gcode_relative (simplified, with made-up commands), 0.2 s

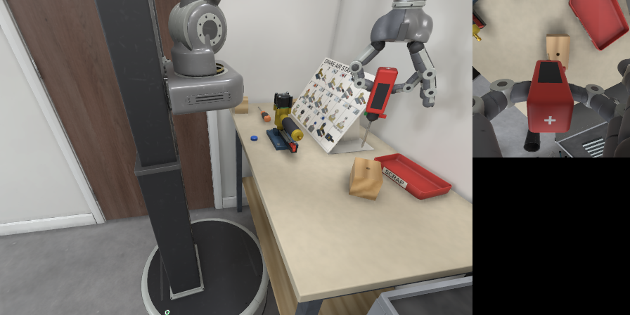R 479 -219 1110, 2 -1 -100, 73 -68 2, 34, tips 0 -32 157, 30 95 176, 0 25 160, -30 94 176. Base. Camera -32 -681 1295, 22 81 -54, 96 -28 -1

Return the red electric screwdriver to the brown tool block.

G91 G1 X7.0 Y-22.0 Z-22.5 A-0.1 B0.1 C2.0 S19.8
